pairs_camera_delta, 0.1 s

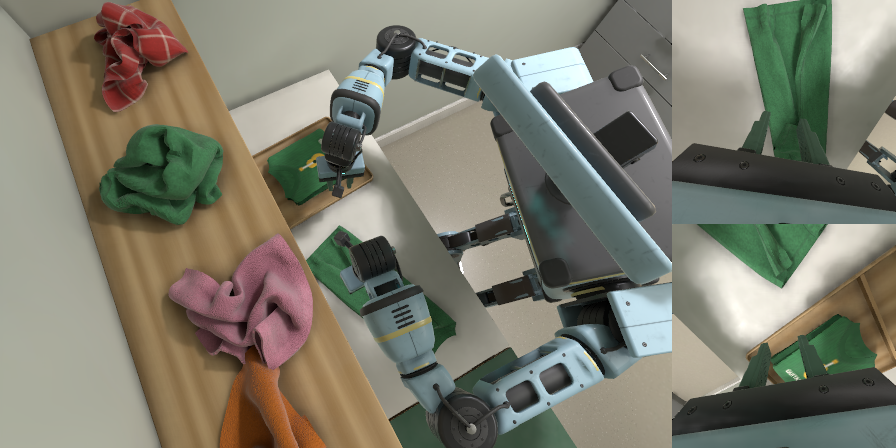R 10 -105 1005, 0 35 94, -99 14 -6, 39. L 68 135 898, 0 34 94, 88 -45 16, 38. Base. Camera 1044, 0 -35 -94

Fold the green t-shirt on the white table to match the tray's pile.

R: position x=+0 y=+1 z=+1 rotation rx=+0.0 ry=+0.3 rz=+0.9 grip=+3 | L: position x=-4 y=-1 z=+2 rotation rx=+0.0 ry=-0.7 rz=-1.9 grip=+4 | base forward=+0 left=+0 turn_left=+0.0
